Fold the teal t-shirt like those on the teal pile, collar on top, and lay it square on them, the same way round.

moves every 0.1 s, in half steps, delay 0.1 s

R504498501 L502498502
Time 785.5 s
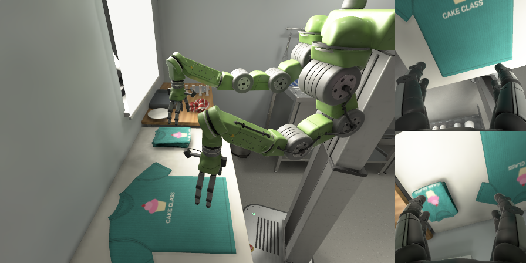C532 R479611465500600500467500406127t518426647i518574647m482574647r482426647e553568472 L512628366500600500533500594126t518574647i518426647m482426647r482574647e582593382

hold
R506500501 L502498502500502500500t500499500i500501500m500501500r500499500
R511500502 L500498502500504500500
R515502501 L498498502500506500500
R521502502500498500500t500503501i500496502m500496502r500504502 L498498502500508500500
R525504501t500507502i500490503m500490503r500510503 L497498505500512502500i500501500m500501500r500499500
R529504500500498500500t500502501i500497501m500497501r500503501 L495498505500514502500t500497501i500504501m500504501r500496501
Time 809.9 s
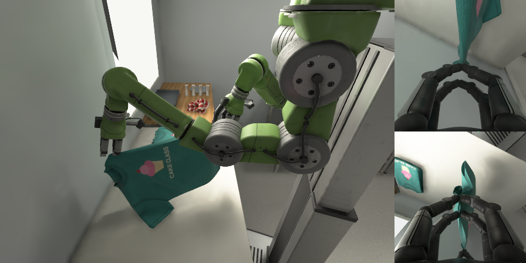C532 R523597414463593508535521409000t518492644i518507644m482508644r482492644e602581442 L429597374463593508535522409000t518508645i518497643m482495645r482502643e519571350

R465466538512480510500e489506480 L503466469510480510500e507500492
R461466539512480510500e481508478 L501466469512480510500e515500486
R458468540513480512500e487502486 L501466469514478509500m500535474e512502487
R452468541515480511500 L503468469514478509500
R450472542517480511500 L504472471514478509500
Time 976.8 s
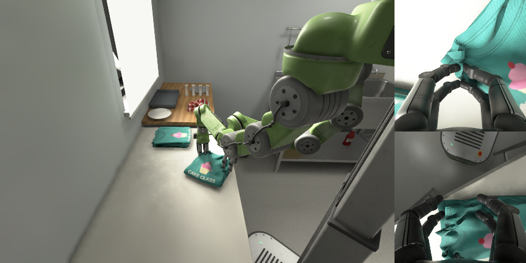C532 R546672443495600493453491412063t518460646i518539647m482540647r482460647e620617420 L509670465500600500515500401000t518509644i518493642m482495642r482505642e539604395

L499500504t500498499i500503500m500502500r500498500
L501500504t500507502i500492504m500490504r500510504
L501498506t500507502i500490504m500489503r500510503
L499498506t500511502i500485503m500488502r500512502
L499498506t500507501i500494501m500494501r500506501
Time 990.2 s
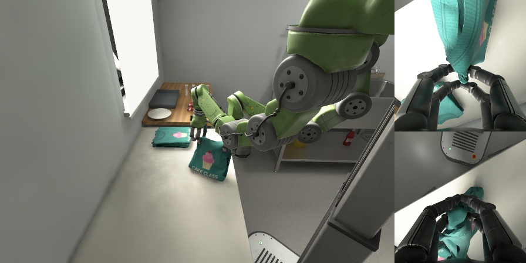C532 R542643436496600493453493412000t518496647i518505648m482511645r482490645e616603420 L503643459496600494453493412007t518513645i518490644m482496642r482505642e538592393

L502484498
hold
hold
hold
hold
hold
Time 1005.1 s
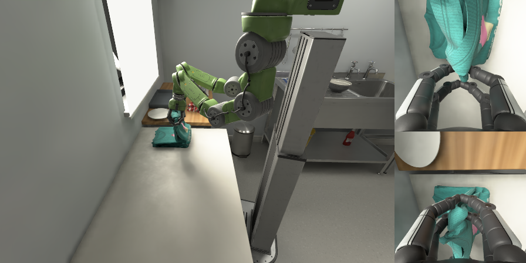C532 R469635533485599501599515499000t518496647i518505648m482510645r482490645e550587507 L469635487484599500599516499005t517513646i518492644m482495642r482505643e526591429

R477520497501500494500 L479522496500500492500
R477520497500500492500 L479522496500500492500
R479522496500500492500 L479522496500500492500
R479522496500500492500 L479522496500500492500
R481524496500500492500 L479524496500498492500
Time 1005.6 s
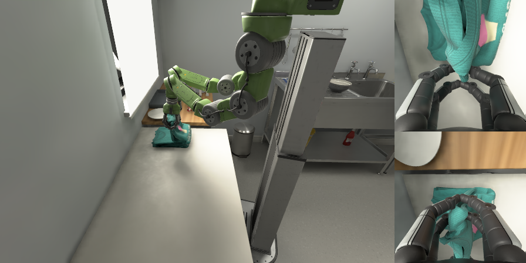C532 R463641532492600500600508499000t518496647i518505648m482510645r482491645e541585509 L463641487492600500600508498005t517513646i518492643m482495642r482505643e520589432

R481522498500500492500 L481522498500498492500
R483524498500500492500 L481522496500500492500
R483524498500500492500 L483524498502500491500
R483524498500500492500 L483526498502500491500
R483524498500498492500 L483526498500500492500
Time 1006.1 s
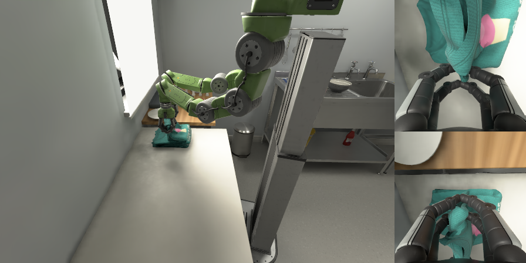C532 R458648532501600500600499498000t518496647i518505648m482510645r482491644e531583510 L458648486500600500600500499005t517513646i518492643m482495642r482505643e514588434

R485526497500498492500 L485526497500500492500
R487524497500500492500 L487524497500500492500
R489522498501500494500m500463475 L489522496500500492500
R491520498501500494500 L491520498501500494500
R495516497 L495516497501500496500
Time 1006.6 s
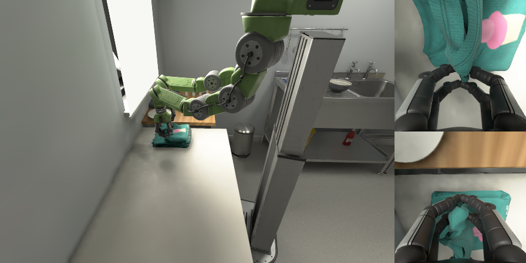C532 R455654532508600500600492499000t518496647i518505648m482510645r482491644e524580512 L454654486508600500600492499005t517513646i518492643m482495642r482505643e509585436

R497512497499500496500 L497514497501498496500
R500510498 L497512497i500533479
R500508498500500498500 L498510498502500498500
R500506498502500498500 L500506498500500498500
L502502498500500498500
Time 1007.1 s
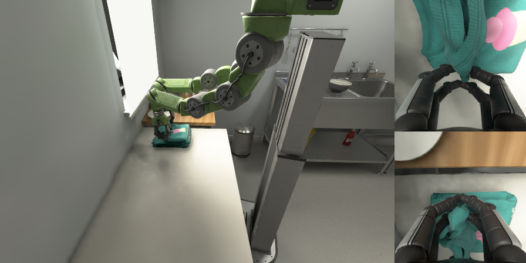C532 R453658532511599500599489499000t518496647i518505648m482511645r482491644e520579512 L453658486511599500599489499005t517513646i518492643m482495642r482505643e505584438

hold
hold
hold
hold
R504500499 L504500499
R504502499 L504502499
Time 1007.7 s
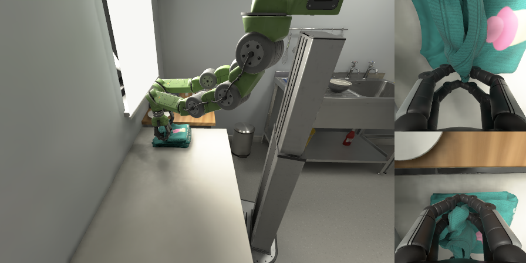C532 R453658532512599500599488499000t518496647i518505648m482511645r482491644e519578512 L453658486512599500599488499005t517513646i518492643m482495642r482505643e505583438

R508502498500500498500 L508502498500500498500
R510504500499500496500 L510504498499500496500
R510504500 L510506500
R508506500502500498500 L508506500502500498500
R508506498 L508506498502500498500
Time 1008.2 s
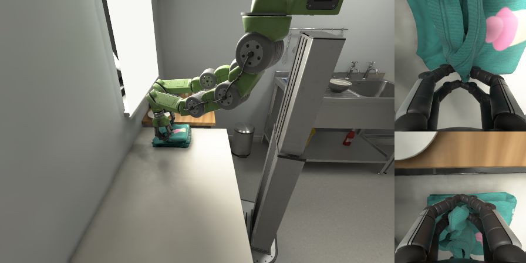C532 R455659532514599500599486498000t518496647i518505648m482511645r482491644e519578513 L454659486514599500599486499005t517513646i518492643m482495642r482505643e505583438

R508506498500500498500 L507508496
R506506499 L505508497500500498500
R504508499 L505510497
R504508499502498498500
L505508497
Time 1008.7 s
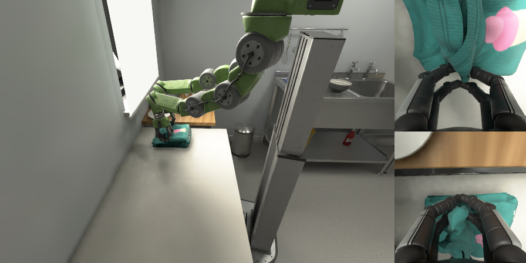C532 R455661532515599499599485498000t518496647i518505648m482511645r482491644e518578513 L455661486515599501599485498005t517513646i518492643m482495642r482505643e505583438

hold
Rr500535477
R506504499
hold
L505506497498500498500
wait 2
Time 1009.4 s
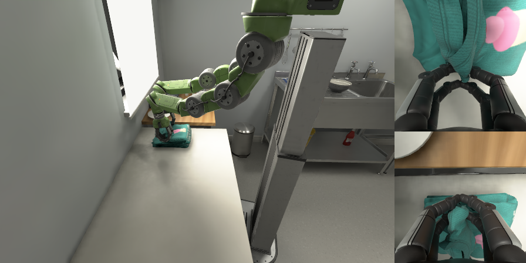C532 R455661532515599500599485499000t518496647i518505648m482511645r482491644e518578513 L455661486515599501599485499005t517513646i518492642m482495642r482505643e504583438

R504502499500500500500 L505504497
R506498499 L505502497498500500500
R506492499500500502500 L505496497498500502500
R506486499501500504500 L507488496499500504500
R506480499501500506500 L507480496499500504500
R506474499502500508500 L507474496499500506500
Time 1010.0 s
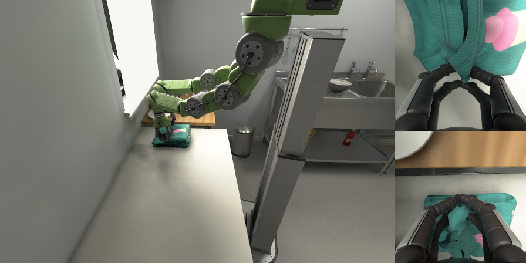C532 R456660532513599500599487498000t518496647i518505648m482511645r482491644e521580512 L455659486513599500599487499005t517513646i518492643m482495642r482505643e507585437

R508466498500498508500 L508466498500500508500
R510462498500498510500 L508464498500500510500
R512458497501500512500 L510460498499500513500
R514458499501500512500 L516460499499500513500e525512491
R518458500501500512500 L520458500501500512500e527514490
